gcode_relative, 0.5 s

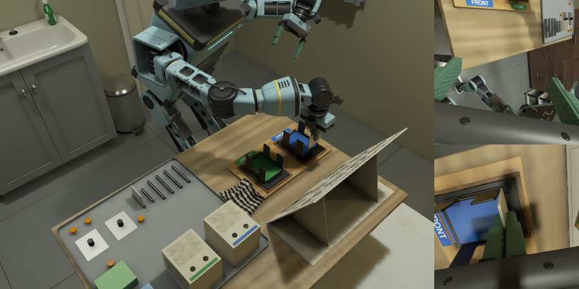R 661 -125 97, 2 10 -99, 96 -27 0, 2. L 410 100 265, 0 -74 -68, -51 -58 63, 110. Base. Camera 971 -1123 1029, -43 57 -69, 82 57 -4

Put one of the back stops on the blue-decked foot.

T1 G91 G1 X0.2 Y-2.6 Z-15.5 A0.0 B0.0 C0.0 S0.3
